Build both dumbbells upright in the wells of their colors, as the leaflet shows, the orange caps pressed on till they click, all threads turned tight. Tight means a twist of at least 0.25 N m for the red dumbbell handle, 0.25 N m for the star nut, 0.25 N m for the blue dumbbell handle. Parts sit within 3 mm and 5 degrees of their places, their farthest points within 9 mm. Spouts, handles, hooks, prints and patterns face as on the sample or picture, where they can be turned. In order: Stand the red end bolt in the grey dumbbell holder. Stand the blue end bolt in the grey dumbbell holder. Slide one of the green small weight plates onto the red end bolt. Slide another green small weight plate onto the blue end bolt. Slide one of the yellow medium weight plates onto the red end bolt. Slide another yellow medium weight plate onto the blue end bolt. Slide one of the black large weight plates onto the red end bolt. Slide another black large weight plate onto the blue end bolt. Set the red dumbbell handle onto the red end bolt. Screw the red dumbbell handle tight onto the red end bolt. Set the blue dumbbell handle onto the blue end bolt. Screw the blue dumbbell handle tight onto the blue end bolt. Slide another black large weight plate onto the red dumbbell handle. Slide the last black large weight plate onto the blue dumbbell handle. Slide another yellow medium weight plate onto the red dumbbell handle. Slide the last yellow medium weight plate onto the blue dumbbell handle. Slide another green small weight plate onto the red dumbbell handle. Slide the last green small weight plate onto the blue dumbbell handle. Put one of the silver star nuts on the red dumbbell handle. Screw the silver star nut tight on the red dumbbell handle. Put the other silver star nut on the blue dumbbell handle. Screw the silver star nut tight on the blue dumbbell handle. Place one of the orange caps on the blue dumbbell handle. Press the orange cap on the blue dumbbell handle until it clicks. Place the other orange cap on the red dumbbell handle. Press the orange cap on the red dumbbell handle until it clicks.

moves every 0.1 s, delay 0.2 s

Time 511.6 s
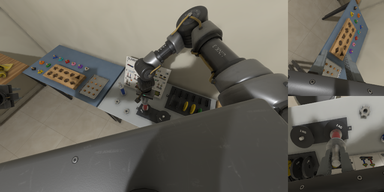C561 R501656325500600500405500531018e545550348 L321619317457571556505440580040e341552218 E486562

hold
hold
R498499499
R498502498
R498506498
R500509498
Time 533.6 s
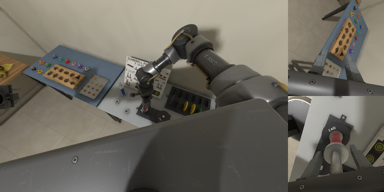C561 R501671325500600500465500594064e544563347 L321619317457571556505440580040e340552218 E486562

R500500500500442499500e500501500
R500500500500441500500
R500500500499454500500
R500500500500475500500
hold
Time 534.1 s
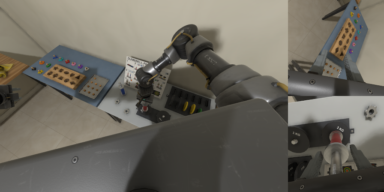C561 R501671325500600500401500515064e543562347 L321619317457571556505440580040e340552218 E486562

hold
R501500500500501500460
R501500500499501500460
R501500500499500500460
R500500500500500500490
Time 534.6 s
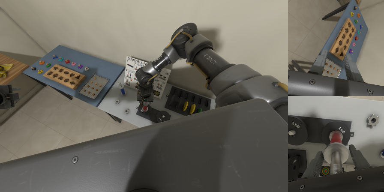C561 R501671325500600500400500509053e543562347 L321619317457571556505440580040e340552218 E486562

R501500500500512500490
R501500500500534500490
R501500500500551500500
R500500500500557500500
R500500500500558500500
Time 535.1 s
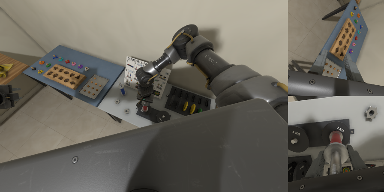C561 R501671325500600500407500537051e544563347 L321619317457571556505440580040e341552218 E486562

R500500500500557500500
R500500500501558500500e506509499
R500500500500558500500
R500500500501559500500
R500500500501558500500
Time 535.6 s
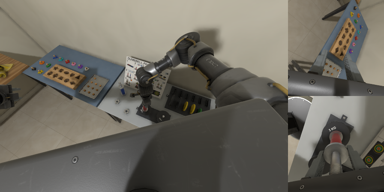C561 R501671325500600499491501600051e549570346 L321619317457571556505440580040e340552218 E486562

R500500500501558500500
R500500500501558500500
R500500500501559500500
R500500500501559500500e502504499
R501500501501558500500e498496501
